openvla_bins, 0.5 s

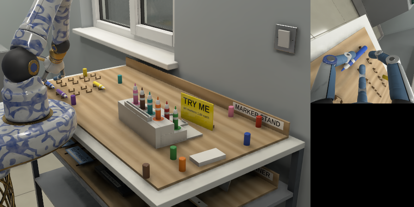R -486 -124 1815, -39 47 79, 50 -61 61, 37, tips 0 -27 146, 23 13 146, -23 13 146. Base. Camera 612, -2 -93 -37

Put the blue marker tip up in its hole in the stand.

127 132 131 128 128 128 66 128 128 128 128 128 128 128 128 128 128 128 128
